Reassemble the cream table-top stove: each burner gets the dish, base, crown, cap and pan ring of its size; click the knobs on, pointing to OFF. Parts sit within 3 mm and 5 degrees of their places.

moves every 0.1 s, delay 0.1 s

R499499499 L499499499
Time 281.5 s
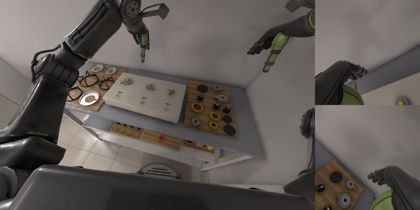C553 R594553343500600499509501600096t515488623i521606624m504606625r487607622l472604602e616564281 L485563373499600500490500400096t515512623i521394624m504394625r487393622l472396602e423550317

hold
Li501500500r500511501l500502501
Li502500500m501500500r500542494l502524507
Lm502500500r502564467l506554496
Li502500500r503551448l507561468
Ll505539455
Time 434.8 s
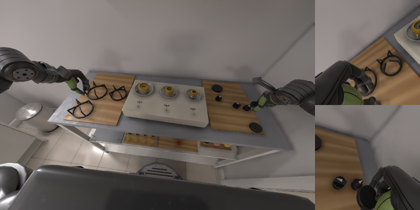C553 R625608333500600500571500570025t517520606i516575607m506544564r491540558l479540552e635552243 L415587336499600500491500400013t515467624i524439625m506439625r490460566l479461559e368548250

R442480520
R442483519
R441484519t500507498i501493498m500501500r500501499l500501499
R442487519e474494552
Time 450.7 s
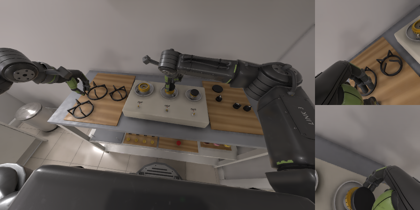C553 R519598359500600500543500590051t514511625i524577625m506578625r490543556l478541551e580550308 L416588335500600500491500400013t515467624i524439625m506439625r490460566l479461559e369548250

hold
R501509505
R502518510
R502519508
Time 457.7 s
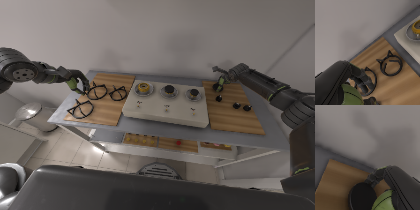C553 R608626386500600501543499590066t515507624i524587625m507587625r490543556l478542551e609563289 L416588335500600500491500400013t515467624i524439625m506439625r490460566l479461559e368548249

R466451493500498500500
R452458491500497500500e498479505
R444466490
R441471489499498500500
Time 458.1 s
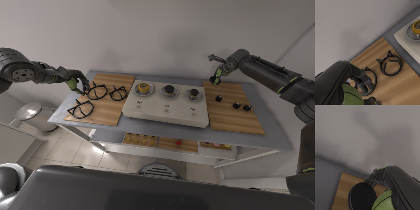C553 R591607384500600501540499592065t515507624i524587625m507587625r490543556l478542551e611555289 L415588335500600500491500400013t515467624i524439625m506439625r490460566l479461559e368548249

R439476489499497500500
R438478489500497500500
R437481489500497500500e476490520
R437484488e472490520
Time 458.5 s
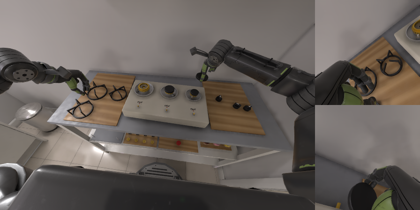C553 R565598379501600501537499593065t515507624i524587625m507587625r490543556l478542551e606551294 L416588335500600500491500400013t515467624i524439625m506439625r490460566l479461559e368548249

R437486489500498501500e469491520 Le500499501
R437489488500497501500e465493520
R438491488499497500500e460495520
R437493488e457496518
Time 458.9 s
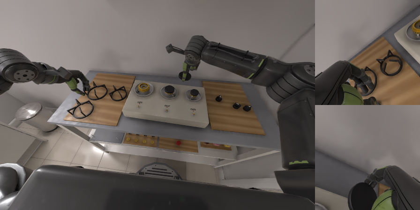C553 R537593375500600501533499594065t515507624i524587625m507587625r490543556l478542551e593547302 L416588335500600500491500400013t515467624i524439625m506439625r490460566l479461559e369548249

R436495489500498501500e455498516
R437499489500497500500e453500513
R437502489500497500500e450500510
R438505488500498500500e447502507
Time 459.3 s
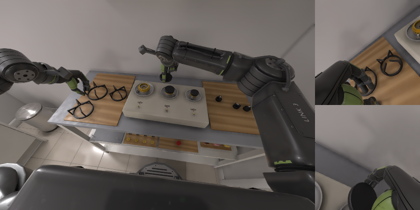C553 R510593370500600500530500595065t515507624i524587625m507587625r490543556l478542551e574547309 L416588335500600500491500400013t515467624i524439625m506439625r490460566l479461559e369548249

R441508488501498500500e449505503
R447510489501498501500e453506500
R462510492500498501500
R478506495
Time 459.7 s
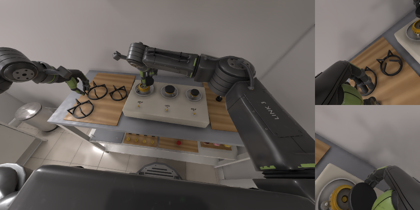C553 R485596366500600501527499596065t515507624i524587625m507587625r490543556l478542551e552548311 L416588335500600500491500400013t515467624i524439625m506439625r490460566l479461559e369548250

R492503498
hold
R501498499
Rt502516500
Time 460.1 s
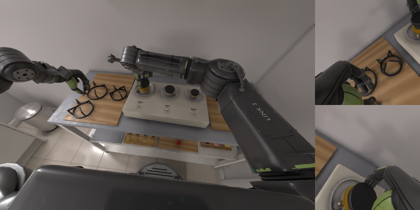C553 R481598365500600500527500596065t515507624i524587625m507587625r490543556l478542551e546549310 L416588335500600500491500400013t515467624i524439625m506439625r490460566l479461559e369548250

R500500499
R501508502500500499500
R501517505500500498500
R501518504
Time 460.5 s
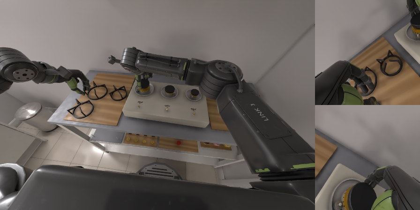C553 R481601366501600500527499596065t516507625i524587625m507587625r490543556l478542551e546550310 L416588335500600500491500400013t515467624i524439625m506439625r490460566l479461559e369548250

R501513501
R501506499
hold
R501498498
